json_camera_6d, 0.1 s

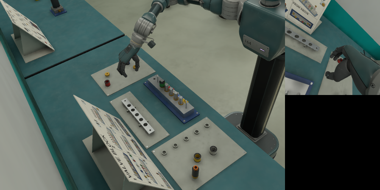R -57 -114 1269, 11 70 71, -87 41 -27, 48, tips 15 16 124, 24 79 125, 6 78 125, -10 41 65, -22 40 58. Base. Camera 1733, -11 -70 -71
{"arm": {"position": [-0.057, -0.114, 1.269], "rotation": [0.478, 0.588, -0.652, -0.871, 0.411, -0.269], "gripper": 0.048, "thumb": [0.015, 0.016, 0.124], "index": [0.024, 0.079, 0.125], "middle": [0.006, 0.078, 0.125], "ring": [-0.010, 0.041, 0.065], "little": [-0.022, 0.040, 0.058]}, "base": [0.000, 0.000, 0.000]}

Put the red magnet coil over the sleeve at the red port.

{"arm": {"position": [-0.107, -0.120, 1.283], "rotation": [0.404, 0.621, -0.672, -0.909, 0.358, -0.215], "gripper": 0.048, "thumb": [0.015, 0.015, 0.124], "index": [0.024, 0.079, 0.126], "middle": [0.006, 0.079, 0.125], "ring": [-0.010, 0.041, 0.065], "little": [-0.021, 0.040, 0.059]}, "base": [0.000, 0.000, 0.000]}
